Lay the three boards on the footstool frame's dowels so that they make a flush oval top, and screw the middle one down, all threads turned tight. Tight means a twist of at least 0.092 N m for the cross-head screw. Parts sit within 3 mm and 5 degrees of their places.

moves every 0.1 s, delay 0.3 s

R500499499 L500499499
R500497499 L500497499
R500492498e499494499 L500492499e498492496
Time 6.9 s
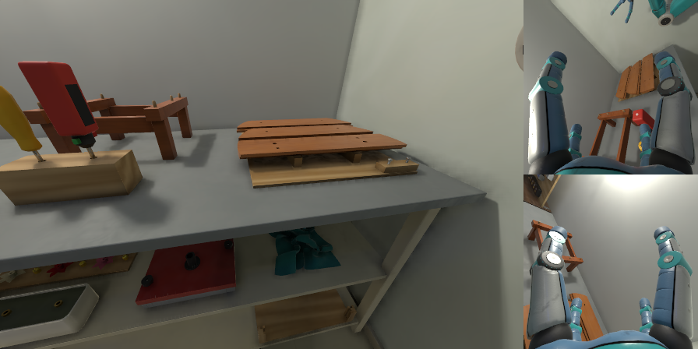C530 R518426336422506563562497578126t500427623i572500623m500572623r428500623e591487311 L394448299584508554555495416126t500573623i573500623m500427623r427500623e368504235 E487530

R501485498e499488499 L501485498e497484493
R501479498e500482498 L501479497e497479494
R500475498e499478499 L501475499e497476496
R500473499e498476500 L500473500e497474497
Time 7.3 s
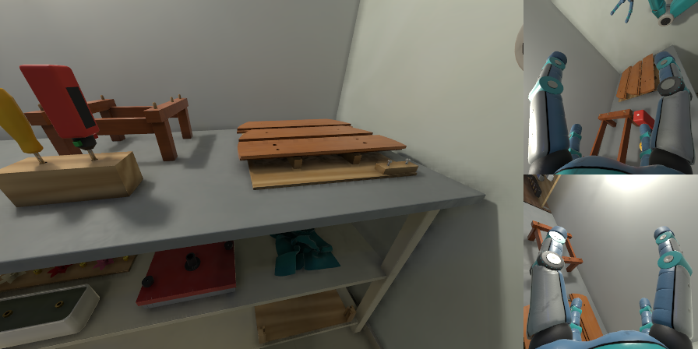C530 R518426336422506562562497578126t500427623i572500623m500572623r428500623e591487311 L394447299584508554555495416126t500573623i573500623m500427623r427500623e368503234 E487530

R500478499e499480499 L500477499e499478497
R500478499e499481499 L500478499e499479497
R500479499e500482499 L500480499e500480497
R500478499e500481499 L500479499e500479497
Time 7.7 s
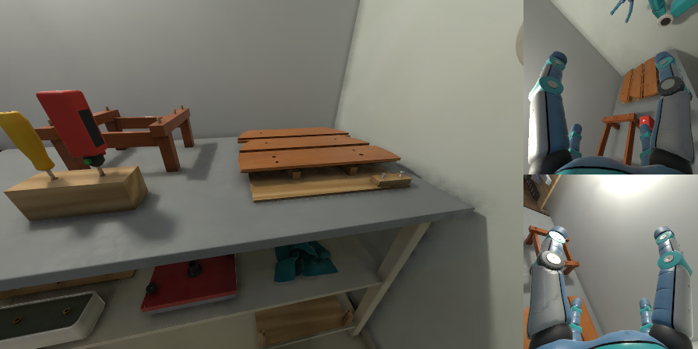C530 R518424336422506562562497578126t500427623i572500623m500572623r428500623e590487311 L394446299584508554555495416126t500573623i573500623m500427623r427500623e367502233 E487530

R500478499e500481499 L500478499e500479497
R501479499e500481499 L500478499e499479497
R501480499e500482499 L500480499e499480498
R500480499e499483499 L500481499e500481498
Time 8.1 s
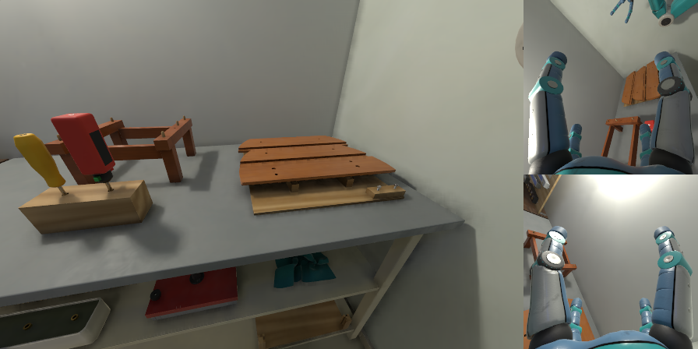C530 R518425336422506562562497578126t500427623i572500623m500572623r428500623e590486310 L394446299584508554555495416126t500573623i573500623m500427623r427500623e366501232 E487530

R500478499e499481499 L501479500e500479498
R500477499e500480499 L501477499e499477497
R501479500e500481499 L500478499e499478497
R500483500e500485498 L500482499e499481496
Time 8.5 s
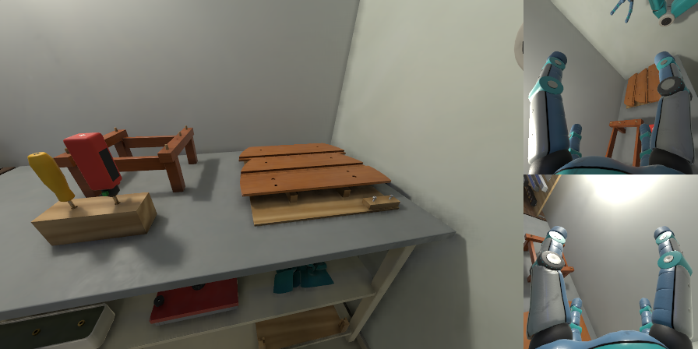C530 R518425336422506562562497578126t500427623i572500623m500572623r428500623e590487310 L394447299584508554555495417126t500573623i573500623m500427623r427500623e366500231 E487530

R500488499e500490498 L500488499e500487496
Le499493496
L500498499
hold
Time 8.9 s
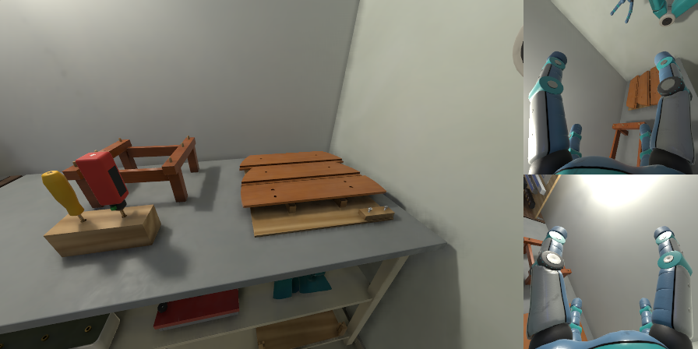C530 R518427337422507562562497578126t500427623i572500623m500572623r428500623e590489309 L394448299584508554555495416126t500573623i573500623m500427623r427500623e366501229 E487530

hold
hold
hold
Ri504500498r496500498
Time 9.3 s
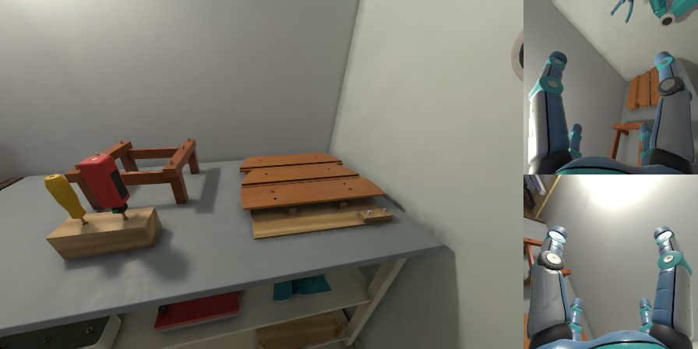C530 R518427336422507562562497578126t500427623i572500623m500572623r428500623e590489309 L394448299584508554555495417126t500573623i573500623m500427623r427500623e365501229 E487530

Ri511500494r489500494
Ri517500491r483500491
R500498499
Ri511500493r489500493
Ri508500494r492500494
hold
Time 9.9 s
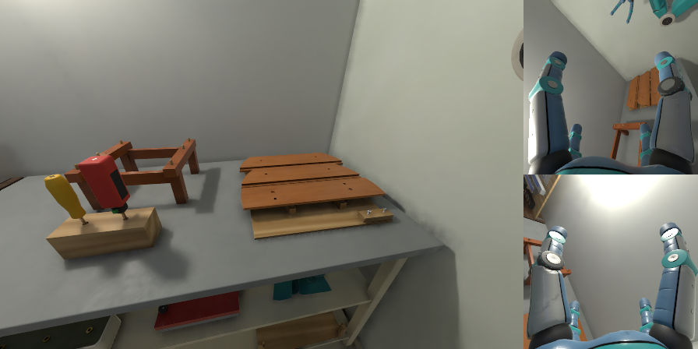C530 R518427336422506562562497578126t500427623i585500617m500572623r415500617e590489309 L394448299584508554555495417126t500573623i573500623m500427623r427500623e365501229 E487530

Ri505500495r495500495
hold
Ri502500498r498500498 B500500505
B499500514
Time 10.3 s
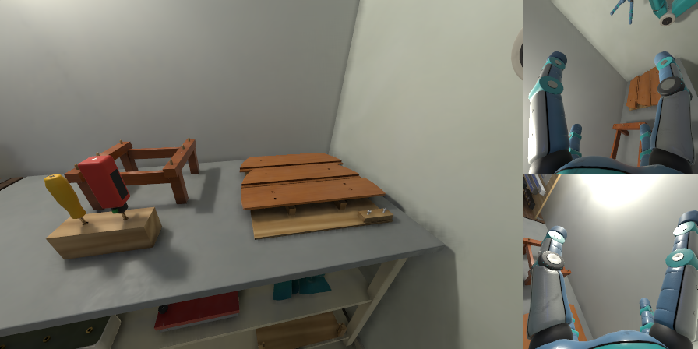C530 R518427337422506563562497578126t500427623i594500611m500572623r406500611e590489309 L394448299584508554555495417126t500573623i573500623m500427623r427500623e365501229 E487530

B498500527
L500498496 B498501539
R499498498 B497502547
L499499500 B496503555
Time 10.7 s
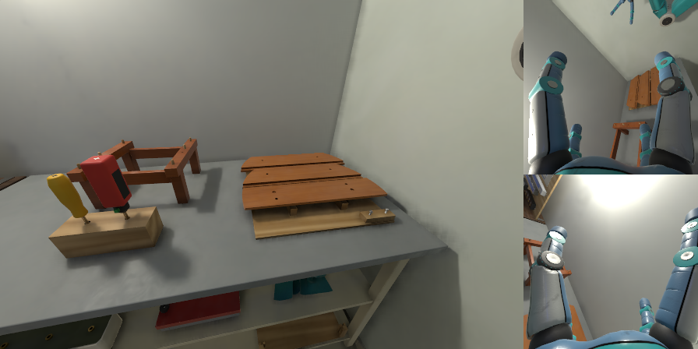C530 R518427337422507562562497578126t500427623i596500608m500572623r404500608e588489310 L394448299584508554555495417126t500573623i573500623m500427623r427500623e365501226 E487530

B496505565
B496507571
R499498499 B495509575
L500499499 B495511580
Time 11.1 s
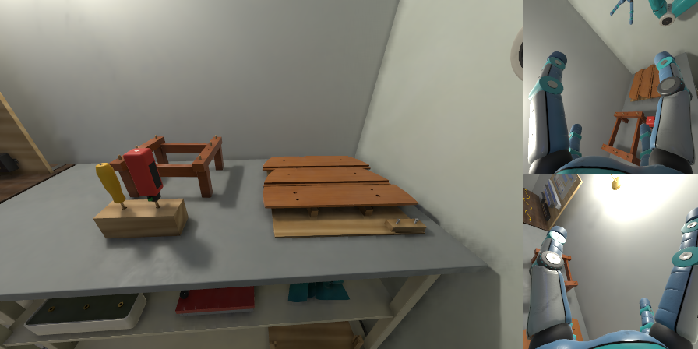C530 R517427337422506562562497578126t500427623i596500608m500572623r404500608e589489309 L394448299584508554555495417126t500573623i573500623m500427623r427500623e365501228 E487530

B496513584
B496516584
B497518582
R501499499 B499520581
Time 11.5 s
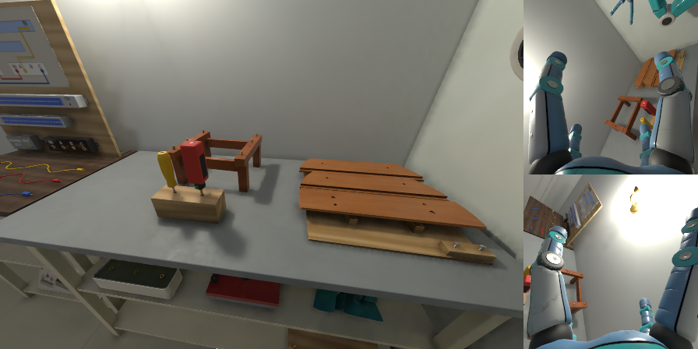C530 R517427337422506562562497578126t500427623i596500608m500572623r404500608e587489312 L394448299584508554555495417126t500573623i573500623m500427623r427500623e365501224 E487530

B500523572
B500525558
B500527547
B500529537
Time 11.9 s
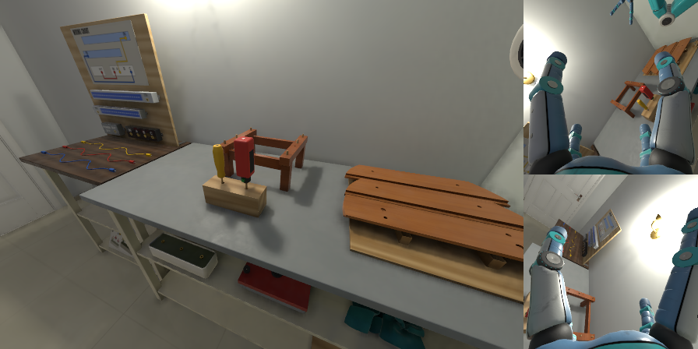C530 R517427337422506562562497578126t500427623i596500608m500572623r404500608e587489312 L394448299584508554555495417126t500573623i573500623m500427623r427500623e365501225 E487530

L500499500 B500531524
R501499500 L500499501 B500532515
hold
hold
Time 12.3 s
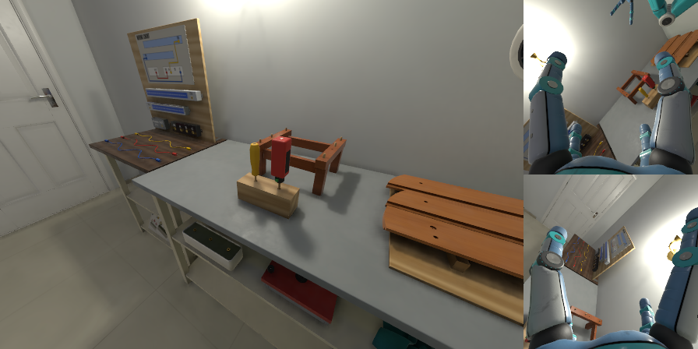C530 R517427337422506563562497578126t500427623i596500608m500572623r404500608e589489310 L394448299584508554555495417126t500573623i573500623m500427623r427500623e365501227 E487530

L501498499
hold
hold
hold
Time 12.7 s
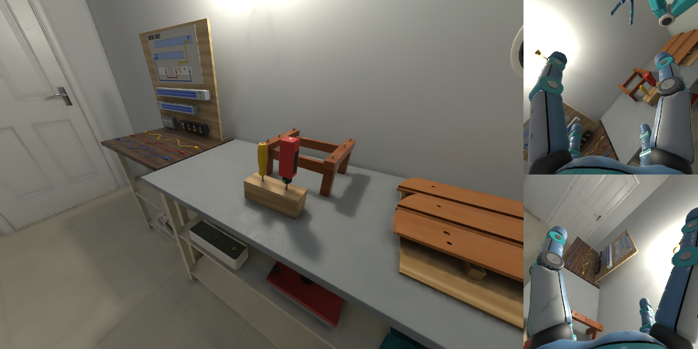C530 R517427337422506562562497578126t500427623i596500608m500572623r404500608e589489309 L394448299584508554555495417126t500573623i573500623m500427623r427500623e365501228 E487530

hold
B500500500 E496500
E476501
E445503
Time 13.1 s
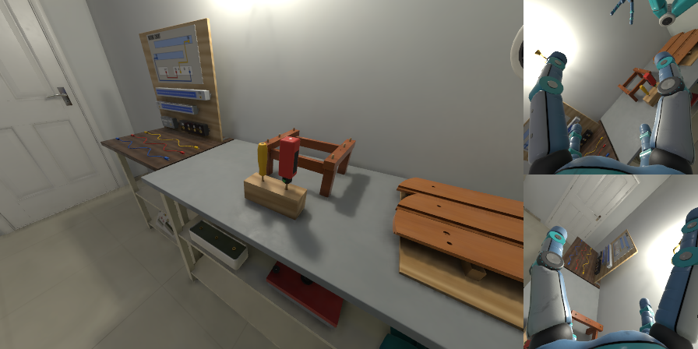C530 R517427337422506562562497578126t500427623i596500608m500572623r404500608e589489309 L394448299584508554555495417126t500573623i573500623m500427623r427500623e365501229 E487530

E414505
E394506
E393506
E412505
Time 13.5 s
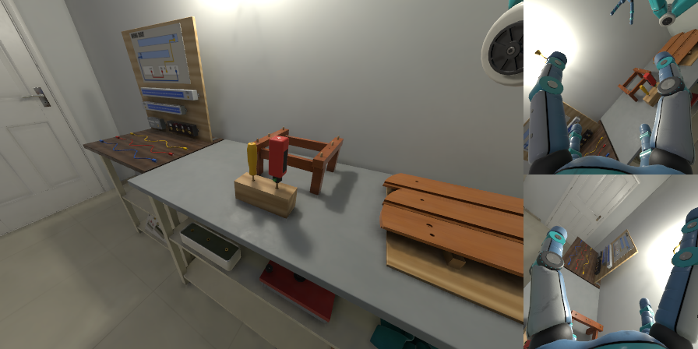C530 R502427338414507551551497586126t500427623i596500608m500572623r404500608e577488321 L385448284575508565566495425126t500573623i573500623m500427623r427500623e367501210 E479530

E445503
hold
hold
hold
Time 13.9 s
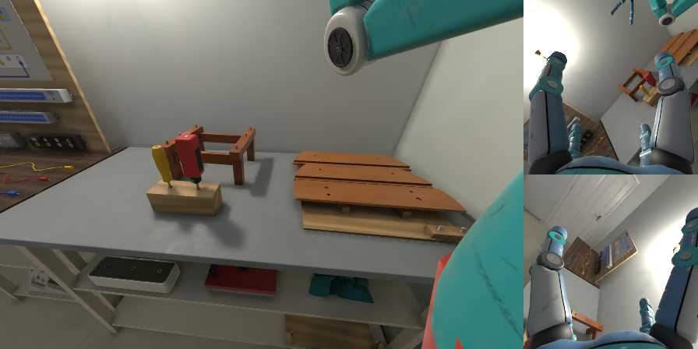C532 R456426329401506511510497599126t500427623i596500608m500572623r404500608e531488345 L372448231541508591591495459126t500573623i573500623m500427623r427500623e386500156 E455531

hold
hold
hold
R509501508502502494500t500504500m500496500
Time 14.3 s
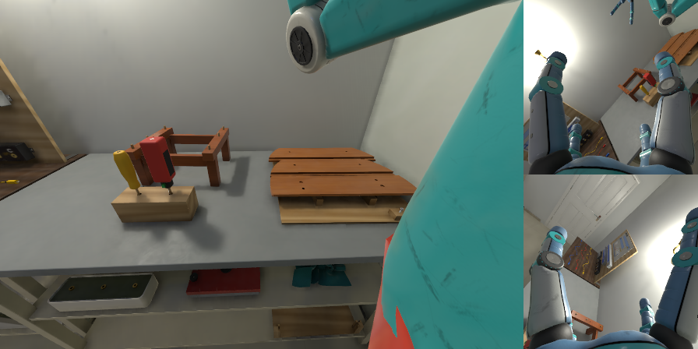C532 R450426326400506505505497600126t500427623i596500608m500572623r404500608e525488346 L372447223536508593593495465126t500573623i573500623m500427623r427500623e391500150 E451531

R519503518505505487500t500511500m500489500
R527504525507507483500t500507502i499500501m500490503r501500501
R530505530509508480500t500501500i500500501m500499500r500500501
R531507532509509478500t500501499m500497499
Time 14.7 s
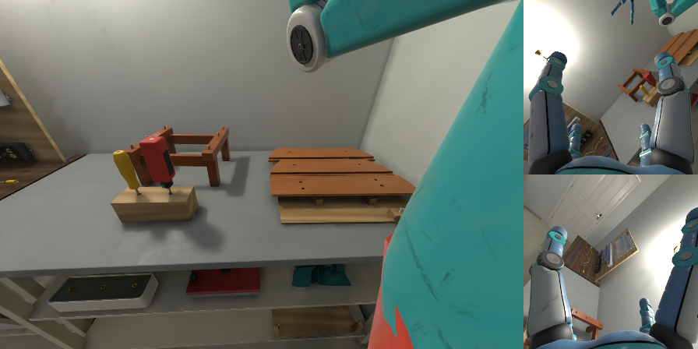C532 R453427329401513507507494600126t500429623i596500608m500570624r404500608e529484349 L372448223536508593593495465126t500573623i573500623m500427623r427500623e391500150 E451531

R533509533509509477500t500501499m500500498e535470507
R534511532509509477500t500503499m500499499e548468505 Le500500500
R536515533509509477500t500504501m500495501e557468501
R538520533508508478500t500515502i499500501m500479502r501500501e552475496
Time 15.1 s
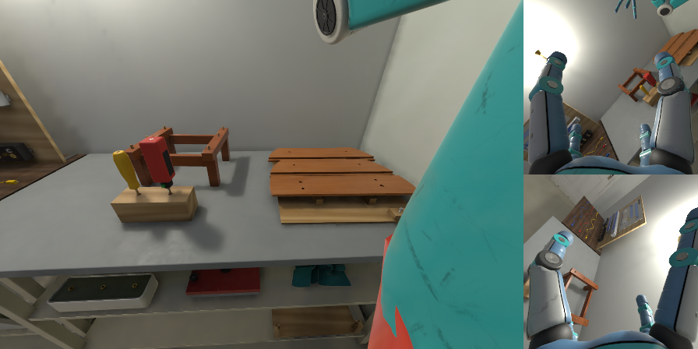C532 R466431343411540523515478596115t500435624i596500609m500563624r404500609e542472353 L372448223536508593593495465126t500573623i573500623m500427623r427500623e391500150 E451531

R538525531506507479500t500502501i501500499m500495501r499500499e548481492
R536530529504506480500t500510500i499500500m500485500r501500500e541489491
R535533527503506482500t500493498i502500498m500510498r498500498
R535536524502505484500i503500497r497500497
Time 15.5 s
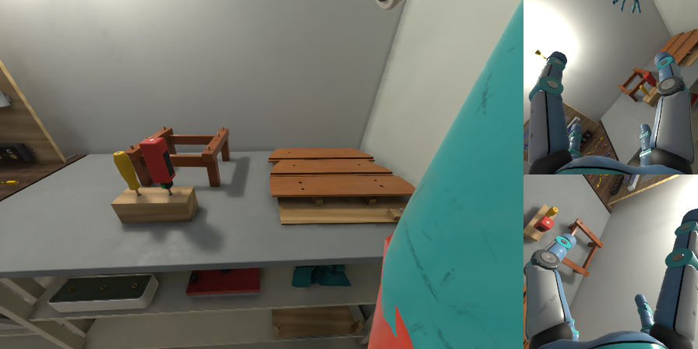C532 R482440358433563540516460590096t500444625i594500610m500553625r406500610e565460352 L372448223536508593593495465126t500573623i573500623m500427623r427500623e391500150 E451531

R534539521501503485500t500493499i503500497r497500497
R533541518499502487500i503500497m500506499r497500497
R531544515497502489500i503500497r497500497
R529545512495502490500
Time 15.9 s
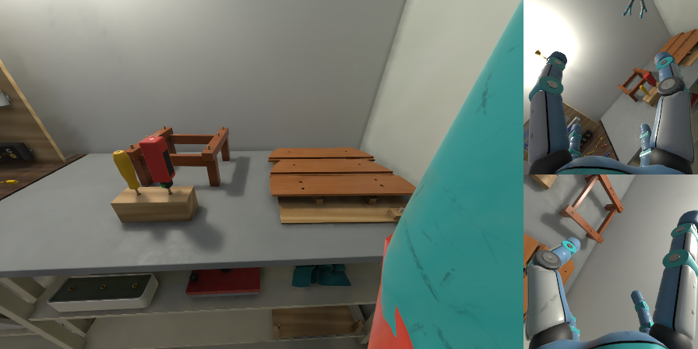C532 R498456370455576547512452587104t500440623i593500611m500557624r407500611e580460347 L372447223536508593593495465126t500573623i573500623m500427623r427500623e391500150 E451531

R529547511494501491500r497500497e526504486
R528548509493500493500e522510488
R527550508492500494500e518518491
R526550507492501495500e515526493
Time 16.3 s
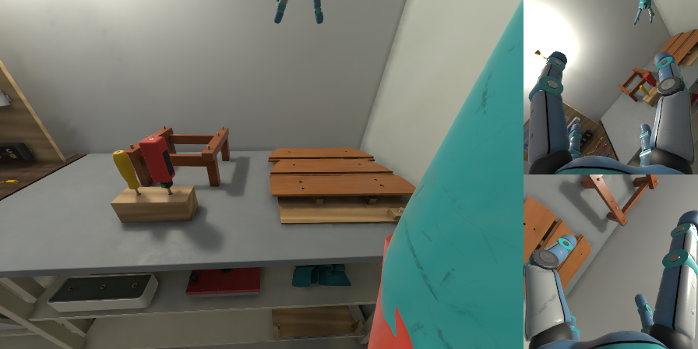C532 R510474377469584545507455589108t500439623i593500612m500561623r407500612e591461343 L372447223536508593593495465126t500573623i573500623m500427623r427500623e391500150 E451531

R526550507492501495500e513525493
R526550507492500494500e510523494
R526549507492499494500
R526549506492500495500
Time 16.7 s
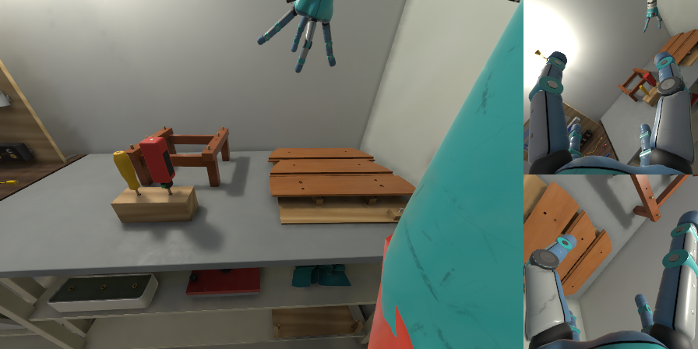C532 R523499381478591534503466594108t500439623i593500612m500561623r408500612e601471338 L372447223536508593593495465126t500573623i573500623m500427623r427500623e391500150 E451531

R526550506492500495500
R526551507492500495500
R525549507492500494500
R525549506492500494500
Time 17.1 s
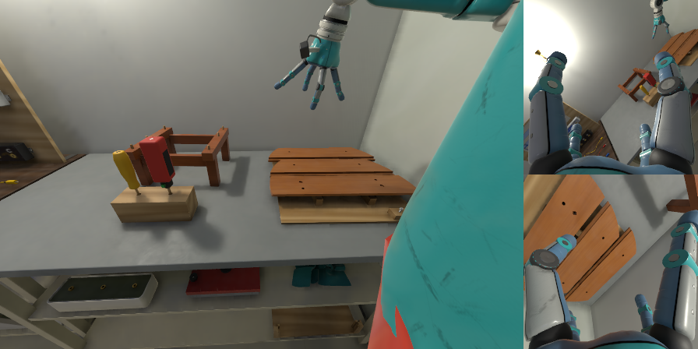C532 R533519384484596524500476597108t500439623i593500612m500561623r408500612e604478335 L372447223536508593593495465126t500573623i573500623m500427623r427500623e391500150 E451531

R524548507493500495500
R522544506493500496500
R519537505494500496500
R516530504495500497500
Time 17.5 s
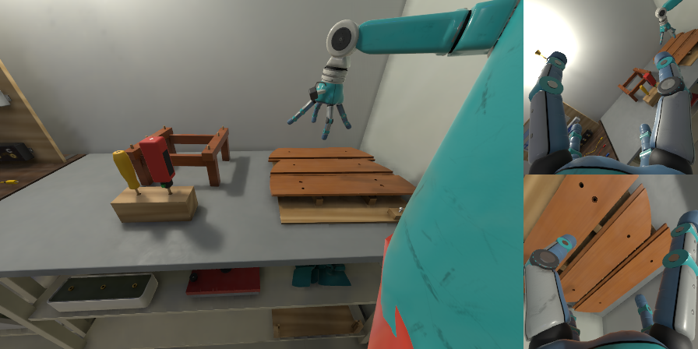C532 R544542387493599511498489599108t500439623i593500612m500561623r408500612e604487334 L372447223536508593593495465126t500573623i573500623m500427623r427500623e391500150 E451531

R512522503497499498500
R507511501
R502502500500500499500
hold
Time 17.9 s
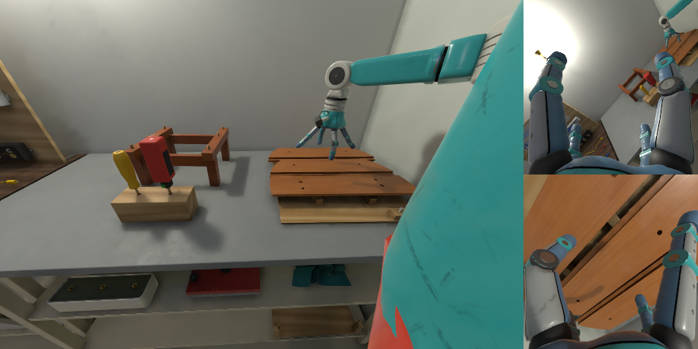C532 R554561389499600501498499600108t500439623i593500612m500561623r408500612e601496334 L372447223536508593593495465126t500573623i573500623m500427623r427500623e391500150 E451531

hold
hold
hold
hold
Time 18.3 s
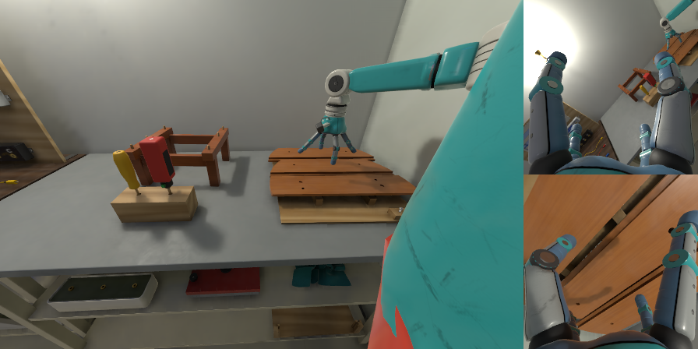C532 R554562390500600500497500600108t500439623i593500612m500561623r408500612e600496334 L372447223536508593593495465126t500573623i573500623m500427623r427500623e391500150 E451531

R501498499
hold
R501498500
hold
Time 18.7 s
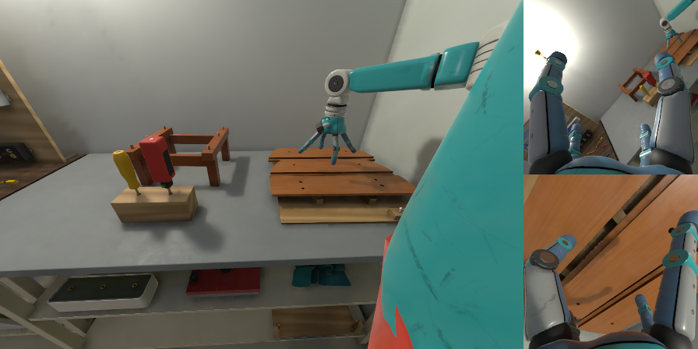C532 R554562389500600500497500600108t500439623i593500612m500561623r408500612e600496334 L372447223536508593593495465126t500573623i573500623m500427623r427500623e391500150 E451531

hold
R504505504502500500500
R509512508503500501500
R511517510504501501500
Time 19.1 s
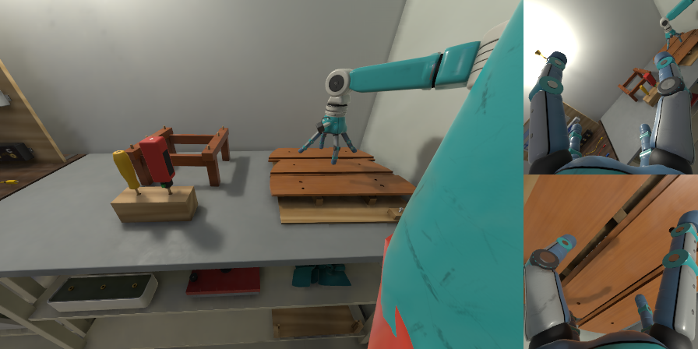C532 R555562389500600500497500600108t500439623i593500612m500561623r408500612e600496334 L372447223536508593593495465126t500573623i573500623m500427623r427500623e391500150 E451531

R511518511505501500500
R509519509504500500500
R507519507504500500500
R504518504
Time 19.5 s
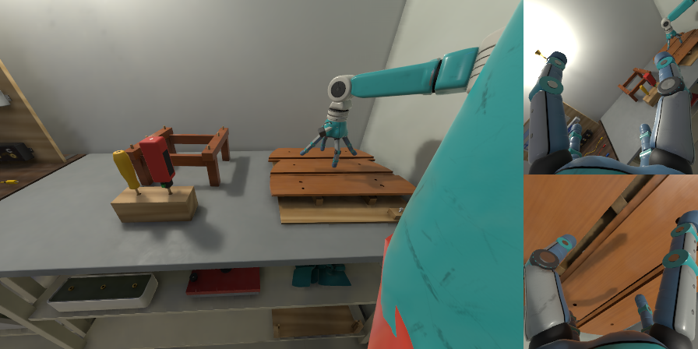C532 R558568393499600505498495600108t500439623i593500612m500561623r408500612e600499333 L372447223536508593593495465126t500573623i573500623m500427623r427500623e391500150 E451531

R502515501
R500511500
R500508499
R500504499i502500499r497500497
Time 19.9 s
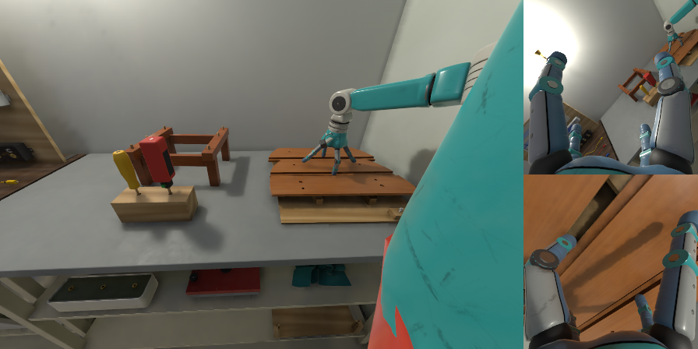C532 R561577396500600509498491600108t500439623i593500612m500561623r408500612e598504332 L372447223536508593593495465126t500573623i573500623m500427623r427500623e391500150 E451531

R501503499i502500498r497500497
Ri499500500
Ri502500498r496500497
Ri503500497m500496500
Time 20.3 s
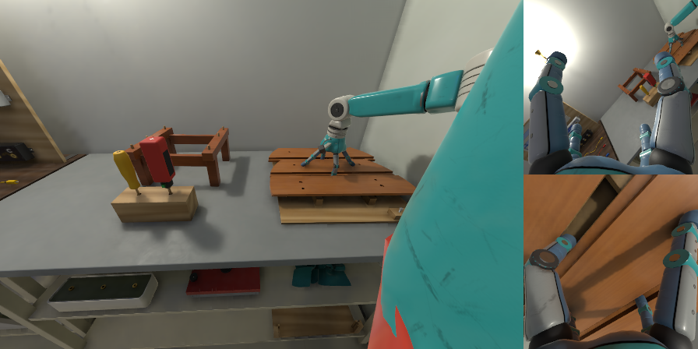C532 R561579396500600510498490599109t500438623i594500611m500561623r407500611e598505332 L372447223536508593593495465126t500573623i573500623m500427623r427500623e391500150 E451531

Ri502500498m500488500
Rr498500498
Rm500487501
Rt500507501i500500501m500492501
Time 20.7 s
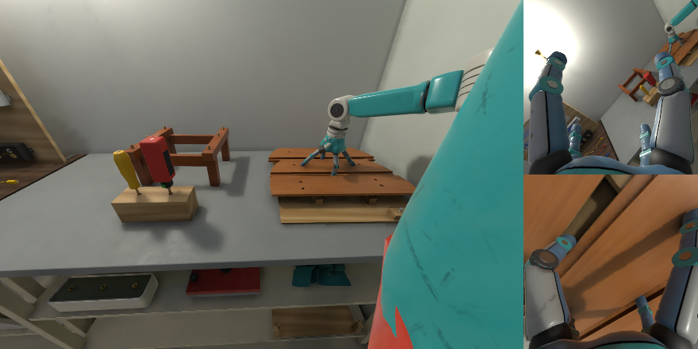C532 R561579396500599510498490599109t500438623i595500609m500561623r405500610e598505332 L372447223536508593593495465126t500573623i573500623m500427623r427500623e391500150 E451531

Rt500519501i498500502m500477500r502500502
Rt500529499i496500503m500461496r505500504
Rt500531498i495500504m500457493r507500506
Rt500531497i495500504m500456492
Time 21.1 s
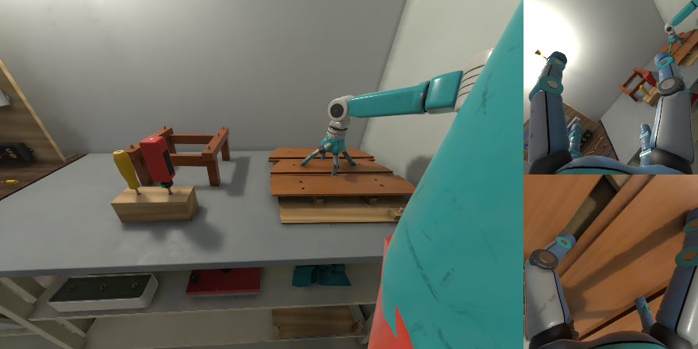C532 R561580396500600510498490599106t500439623i597500608m500558623r404500609e598505332 L372447223536508593593495465126t500573623i573500623m500427623r427500623e391500150 E451531

Ri495500504r505500504
Rr507500506
Ri495500504m500456492r508500506
hold
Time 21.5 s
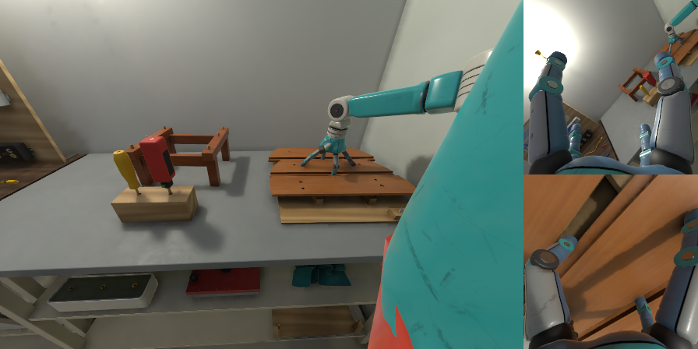C532 R561579396500600510498490600103t500441623i595500609m500557623r405500610e598505332 L372447223536508593593495465126t500573623i573500623m500427623r427500623e391500150 E451531

hold
Ri503500497r499500499
Rr501500501
Ri503500497r504500504
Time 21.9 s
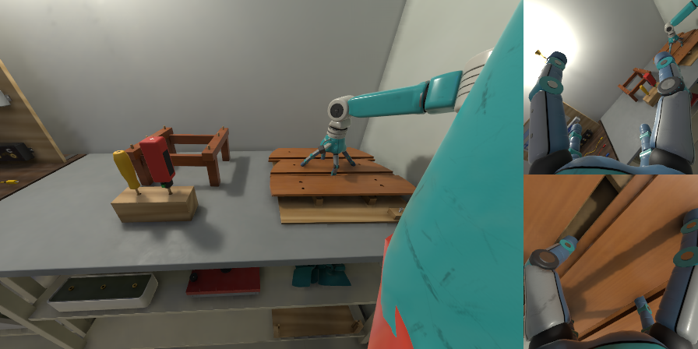C532 R561579396500600510498490600103t500441623i595500609m500557623r405500610e598505332 L372447223536508593593495465126t500573623i573500623m500427623r427500623e391500150 E451531

Ri502500498
Ri501500499
Rr505500504
hold
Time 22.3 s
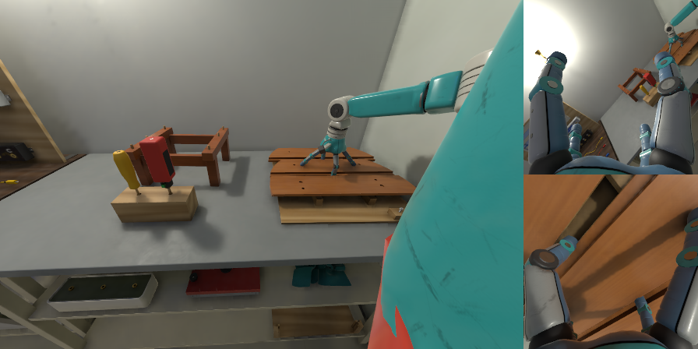C532 R561580396500600510498490600103t500441623i597500607m500557623r405500609e598505332 L372447223536508593593495465126t500573623i573500623m500427623r427500623e391500150 E451531

hold
hold
R502485500500501501500
R504468501500504501500
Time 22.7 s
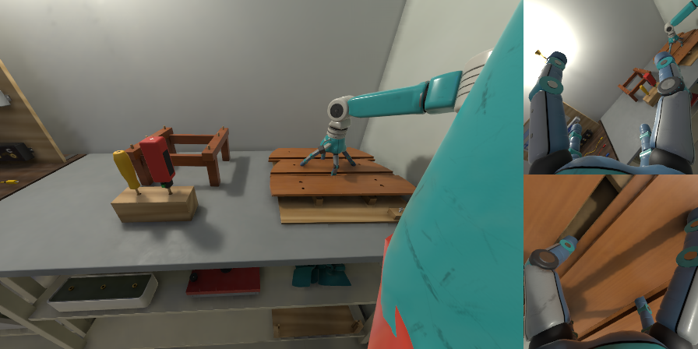C532 R561580396500600510498490600103t500441623i597500607m500557623r405500610e598505332 L372447223536508593593495465126t500573623i573500623m500427623r427500623e391500150 E451531

R508452506500510501500i500500501r499500499
R513444508499515500500r500500501
R516443510499518500500i498500502r502500502
R517446511500520500500i497500503r504500503
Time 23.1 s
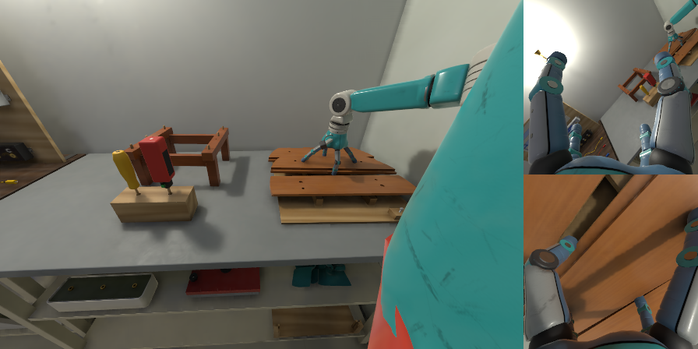C532 R562571397500600509502491600103t500441623i597500607m500557623r407500611e601499332 L372447223536508593593495465126t500573623i573500623m500427623r427500623e391500149 E451531

R516454510500518499500i501500499r502500502
R513462508500515499500i500500499r501500500
R507477504500509500500
hold
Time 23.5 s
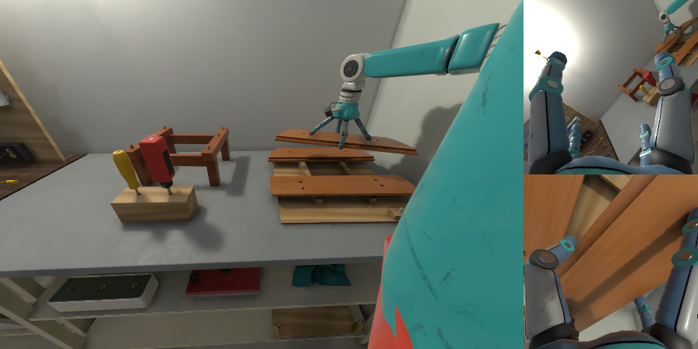C532 R569548401503600508530491595103t500441623i598500607m500557623r407500612e604487334 L372447223536508593593495465126t500573623i573500623m500427623r427500623e391500149 E451531

hold
hold
hold
hold
